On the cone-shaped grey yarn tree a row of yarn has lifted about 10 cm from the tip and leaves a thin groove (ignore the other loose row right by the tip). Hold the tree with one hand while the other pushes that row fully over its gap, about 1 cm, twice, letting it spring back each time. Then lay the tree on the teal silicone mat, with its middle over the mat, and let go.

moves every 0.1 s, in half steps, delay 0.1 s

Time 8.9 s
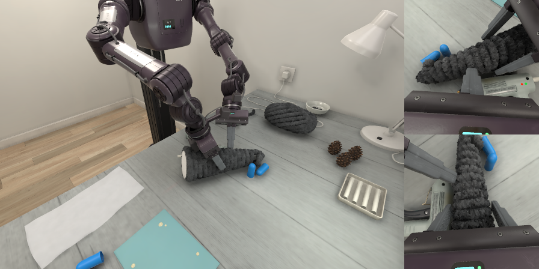C535 R512602361542590511526499404076e429521402 L523599371493574433401500510000e524537494

hold
L508496512
L519486526
L525470543
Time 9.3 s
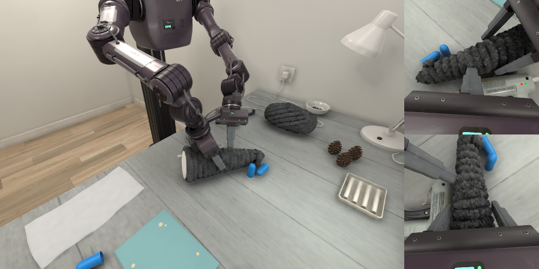C535 R512602361542590511526500403076e429521402 L523599372493574433401500511000e525537495

R499496508 L519452554
R499474506 L511444561e533530551
R498446504 L505442565
R496420498500504500500 L500444572
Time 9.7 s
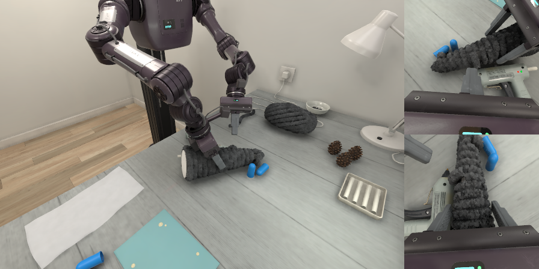C535 R512600361542590512527500404076e429520402 L528590382493574433401500510000e534544506

R489414491500510500500 L499450574500500500540
R482436477500522500500 L498458566500500500540
R473466462500532500500 L499468554500500500540
R469488454500536500500 L500484530502500501540
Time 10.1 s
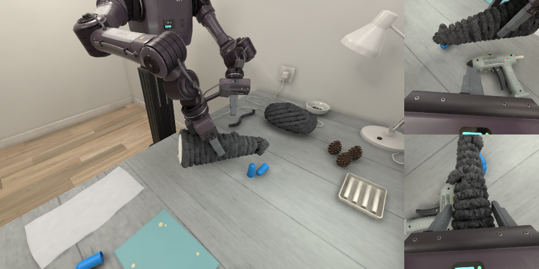C535 R510584358543590508518500402076e423515400 L528579397494574433401501510000e539550518

R468496452501536498500 L500494511502502501540
R469498454500536500500 L499498502500502500540
R468496454498538499500 L501498503500500500540
R469494456498538499500 L500498504500500500540
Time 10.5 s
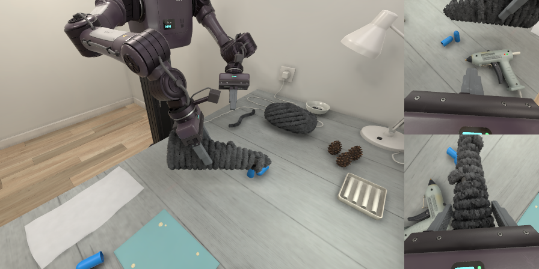C535 R502583345543590494486500401076e416515400 L528578400493574433401500511000e540550520

R465496455500538500500 L498498504500500500540
R468496454500538500500 L498498504500500500540
R467496455500536500500 L500498504500500500540
R467496455498536499500 L501498503500500500540
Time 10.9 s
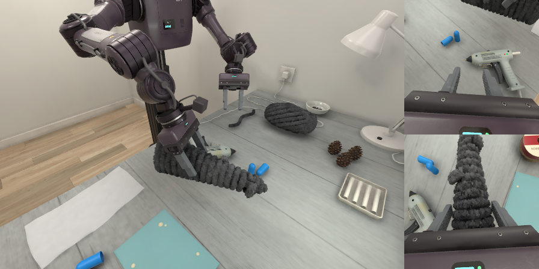C535 R495583334540590482458501409076e415515400 L528577401493575434401500511058e540550520

R465496455497538501500 L501498503500500500540
R465496455499538502500 L498498504500500500530
R467494455500536500500
R466494457500536500500
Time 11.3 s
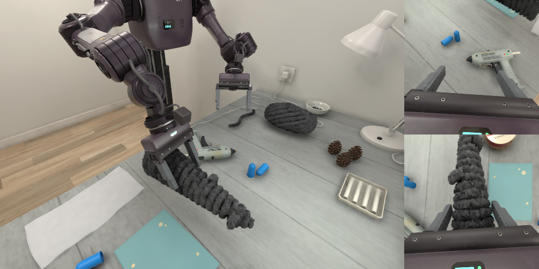C535 R488583325534590472436500423076e415515400 L528577401493575434401500511108e540550520

R466496457498538499500
R464496456498538499500
R464498456500536500500
R469516461500534500500
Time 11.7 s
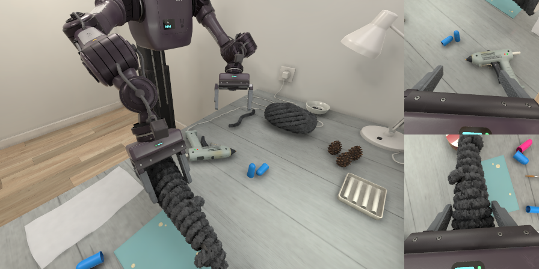C535 R479583312524590463415501447076e421513399 L528577401493575434401500511109e540550520

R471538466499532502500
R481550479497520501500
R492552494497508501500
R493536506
